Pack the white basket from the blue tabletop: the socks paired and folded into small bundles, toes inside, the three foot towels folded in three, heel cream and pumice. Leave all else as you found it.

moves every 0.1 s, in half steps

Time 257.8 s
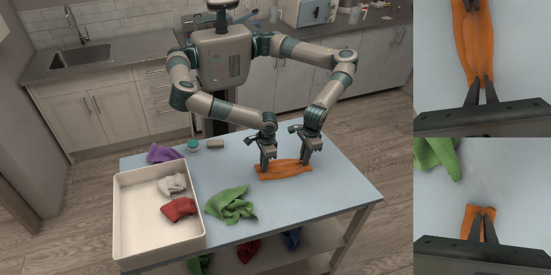C541 R549727451500600500481500598009e469633468 L595727459500600500480500598014e643640527

L501508502500500500493
hold
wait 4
R496502501 L501500502501500497500
R496492501 L501492502
R496484501 L499484503
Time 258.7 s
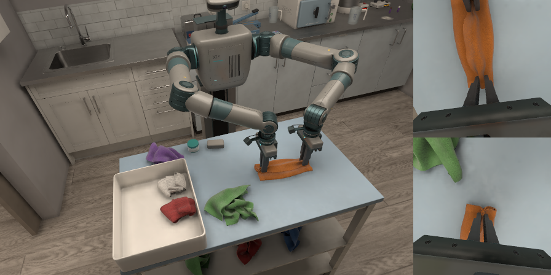C541 R549726451500600500481500598009e469633468 L595726459500600500480500598014e643640527

R496476501 L499476503
R496468501 L499468504
R499462503 L499462504
R499460503 L499460503
R499460503 L499460503
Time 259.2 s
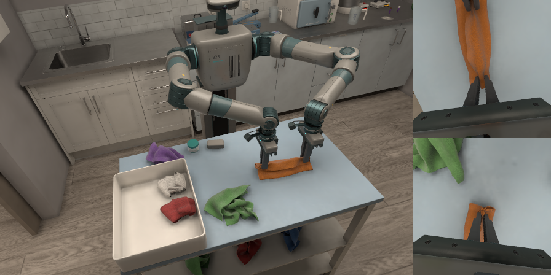C541 R549721451500600500481500598009e468629468 L595721460500600500480500598014e644637528

R498458501 L498458501
R498456501 L498454501
R498452501 L498450501e492472496
R497452503 L497452503
R496464501 L497464503
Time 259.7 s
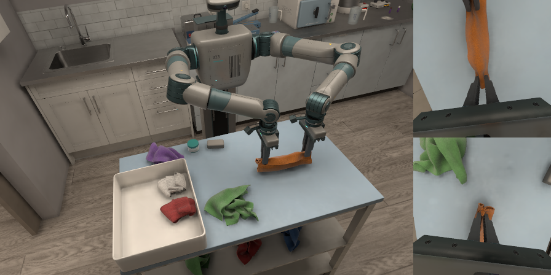C541 R549712451500600500481500598009e468625469 L595712459500600500480500598014e644632528

hold
hold
hold
R499498503
hold
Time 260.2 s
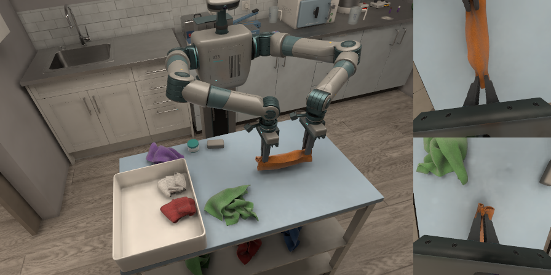C541 R549709451500600500481500598009e467623469 L595709459500600500480500598014e644630529

hold
hold
R499498503
hold
hold
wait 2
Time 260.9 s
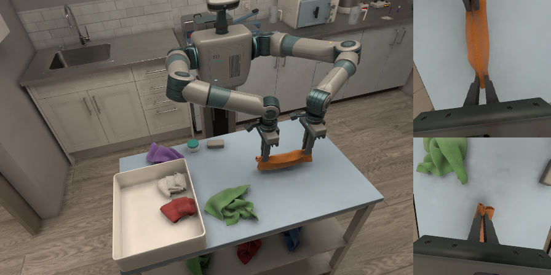C541 R549709451500600500481500598009e467623469 L595709460500600500480500598014e644630529

R487488487500486500500 L483488506500488500500
R478476472500474500500 L468476511500476500500
R469468458500464500500 L454466513500466500500
R466464454500462500500 L448464513500464500500
R468464456500462500500 L446464514500462500500
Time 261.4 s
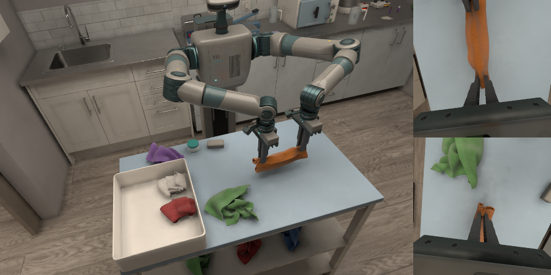C541 R544705444500600500463500593009e464623469 L588705461500600500463500593013e642628527

R470464455500462500500 L446464514500462500500
R475464456500462500500 L445464512502462499500
R475462458500460500500 L443462513502462499500
R475462458500460500500 L442462511500460500500e468470481
R476462460500460500500 L438462510500460500500
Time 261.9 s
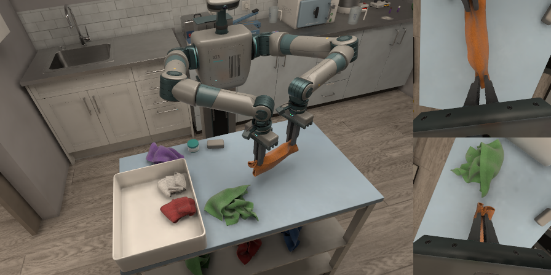C541 R539697435500600501439500579008e461622469 L577698463501600500439500579013e637623524

R478464461498462501500 L437464508500460500500
R481466462498462501500 L437466508500462500500
R481470462498462501500 L437470506501462502500
R484472463500462500500 L434472505501462502500
R484474465500462500500 L434474505500460500500
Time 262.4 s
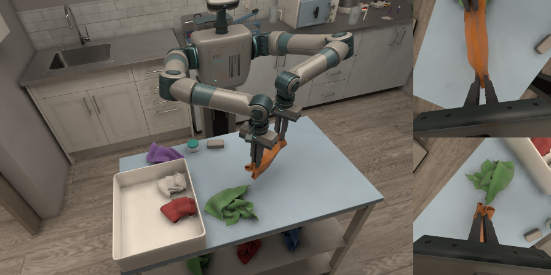C541 R536691427500600500420500560008e461621469 L564691464500600501420500560013e629617520

R487478466498460501500 L432478504500460500500e449476475
R485482469498460501500 L433482501500460500500
R486486471498460501500 L432486499500460500500
R489490472500462500500 L432490497500460500500
R489496472500462500500 L431496496500460500500
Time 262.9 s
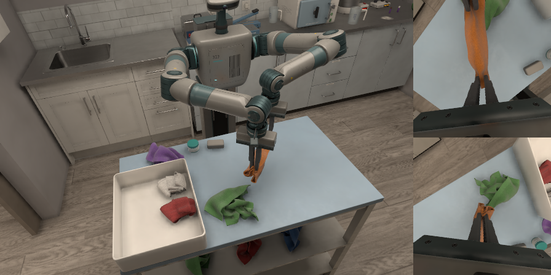C541 R533688420500600500406500535008e462622469 L550688464501600501406500535013e619612515

R490498476498462501500 L429498494498462501500
R491498478498462501500 L429498494498462501500
R491498480498460501500 L428498492498462501500e437492475
R491498480500460500500 L429498490500460500500e433492476
R492498482500460500500 L429498488500460500500
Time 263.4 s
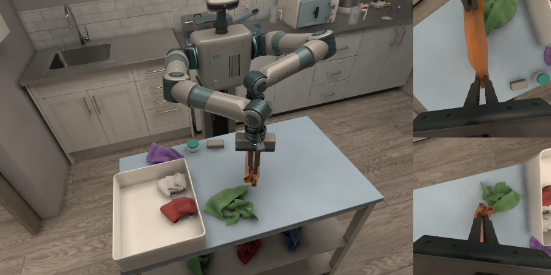C541 R531688415500600500400500508007e464623469 L536688462501600501400501509013e606610510

R491498484498462501500 L430498485500460500500
R491498486498462501500 L429498484498462501500
R492498488498462501500 L429498484498462501500
R492498490500462500500 L429498482498462501500
R493498492500464500500 L433500482501462502500
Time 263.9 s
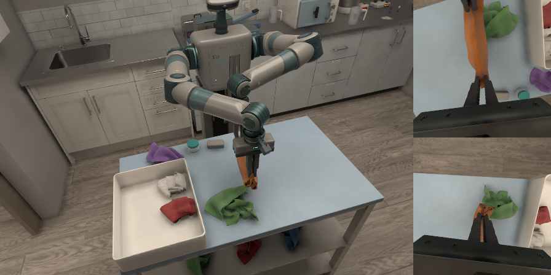C541 R529688412500600500402500481007e465624469 L521688458501600501402501482013e592610506

R494498494500474500500 L452500489501472502500e448504488
hold
L492496501498494501500
hold
hold
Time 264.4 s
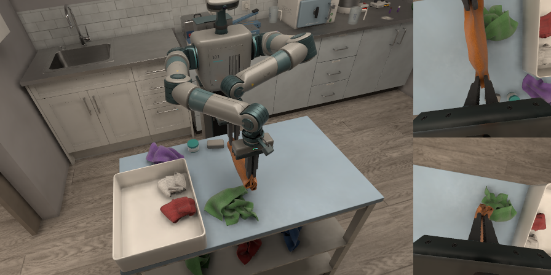C541 R529688411500600500404500473007e466625469 L516688457500600500404500472012e585609505

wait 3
R503498503 L503498503
hold
hold
R501498504
hold
L501498504
hold
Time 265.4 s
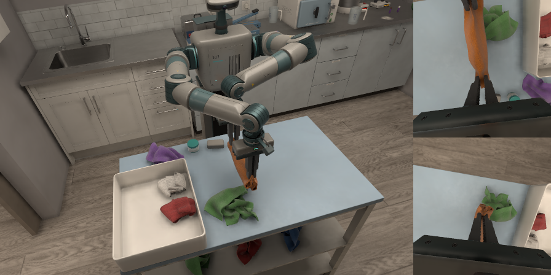C541 R529688411500600500404500473007e466625469 L516688457500600500404500473012e586609505

B500498500
B500492500
R499496504500498500500 B500482500
B500472500
R492498501 B500463500
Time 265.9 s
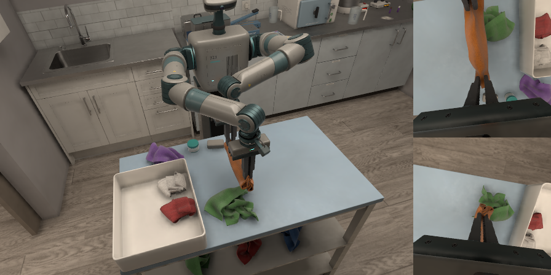C541 R524688410500600500404500472007e460625467 L511688455500600500404500472012e580609503

B500455500
B499447500
B499441500
B500436500
B500433500
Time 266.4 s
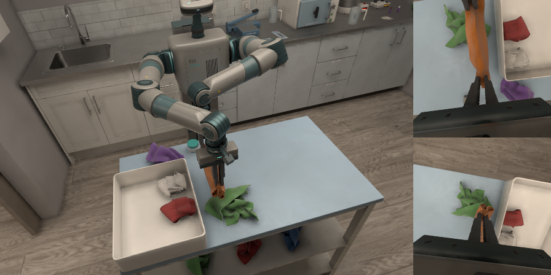C541 R496688402500600501404500472007e433625460 L483688448500600500404500473012e553609496

B500430500
B499428500
B500428500
B500429500
B500432500
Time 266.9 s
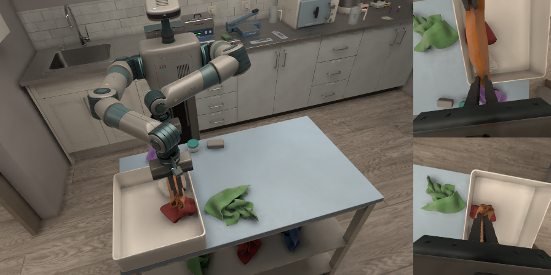C541 R460688393500600501404500472007e397625450 L447688438500600500404500473012e517609487

B499436500
B499441500
B500448500
B500455500
B500463500
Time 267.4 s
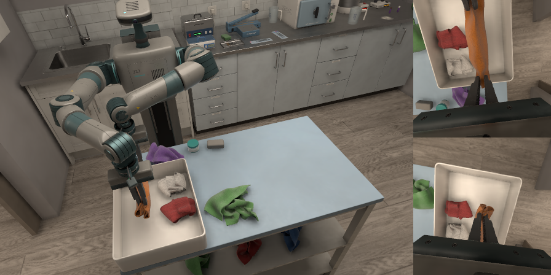C541 R431688385500600501404501472007e369625443 L418688431500600500404501473012e488609479

B500471500
B500481500
B500491500
hold
hold
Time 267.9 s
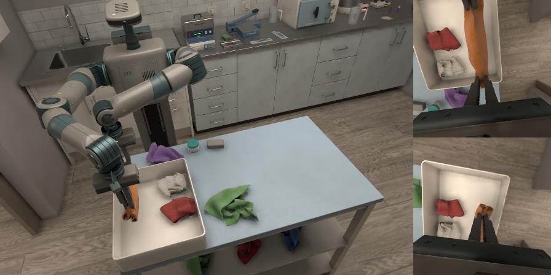C541 R423688383500600501404500472007e360625441 L410688429500600500404500472012e480609477

hold
hold
hold
hold
hold
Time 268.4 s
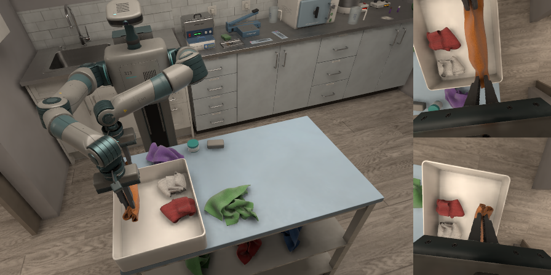C541 R423688383500600501404500472007e360625440 L410689429500600500404500473012e479609477

hold
hold
hold
R499526503 L501526502
R498552501 L500552500500500500500
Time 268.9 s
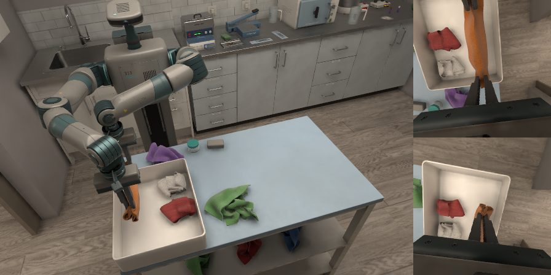C541 R423689383500600500404500472007e360625440 L410689429500600500404500472012e480610477

R497574499498502501500 L499574498
R497578497 L499576496
R497574499 L497572499498500501500e496544487
R498568501 L498566501e494542487
R498560501 L498560501498502501500e495536491
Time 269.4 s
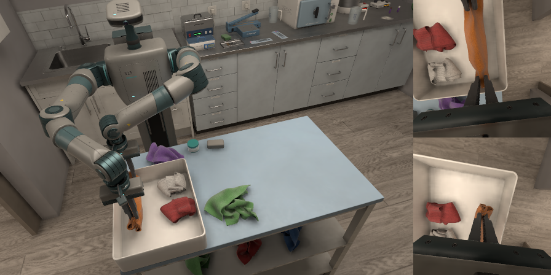C541 R422704382500600500404500473007e359634439 L410704428500600500404500473012e479618474

R499554503 L501554502
R501548502 L501548502
R501544502 L503544501
R501538502 L501540502
R501536504 L501538502
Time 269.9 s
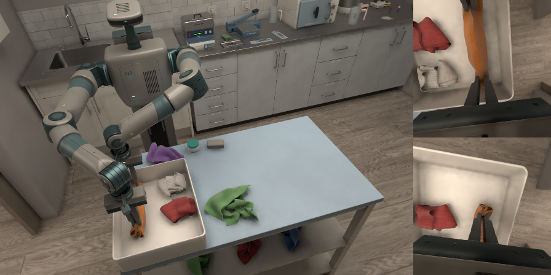C541 R422715382500600500404500473007e359640439 L410715427500600500403500474012e479624472

R499534504 L501534502
R501532504 L501530502
R501528502 L501528504
R501526502 L501526504
R499522503 L501520504
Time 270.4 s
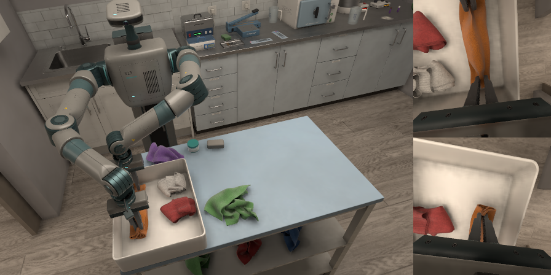C541 R422722382500600500404500473007e359643439 L410722427500600500403500474012e478629472

R499516503 L501516502
R501508502
hold
R501504502
hold
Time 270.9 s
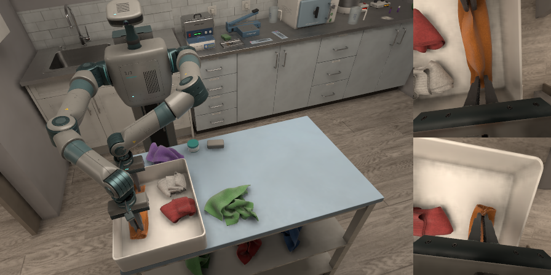C541 R422723382500600500404500473007e359645439 L410724427500600500403500474012e478630471

hold
R499502503500502500507 L501502502500500500510
L501500502500500500506
R501500502
R501500502
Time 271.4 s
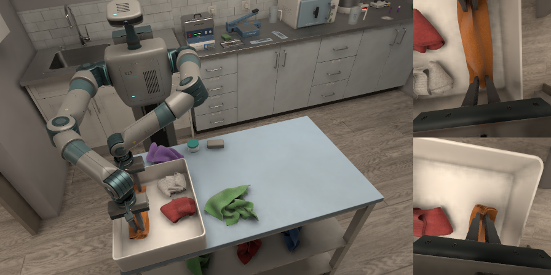C541 R422724382500600500403500474014e359645439 L410724427500600500403500474019e478630471

R501500502500500500507 L501498504500500500506
hold
hold
R499498504
hold
hold
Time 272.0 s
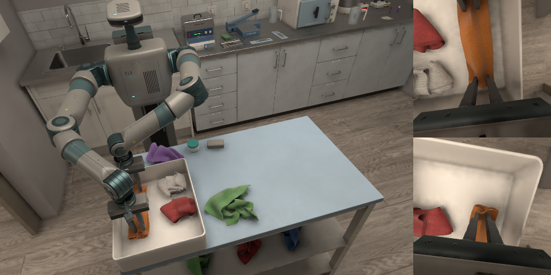C541 R422724382500600500403500474021e359645439 L410724427500600500403500474025e478630471

R501500502
hold
hold
hold
hold
hold
hold
hold
hold
hold
hold
hold
R501498504
hold
hold
R499500503
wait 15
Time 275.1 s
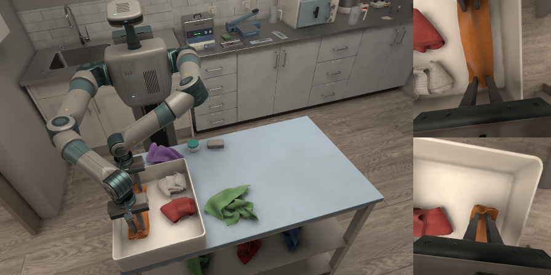C541 R422724382500600500403500474021e359645439 L410724427500600500403500474025e478630471

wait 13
R501500504500500500507 L501500502500500500506
hold
hold
hold
R501498504498500501507 L501498502500500500506
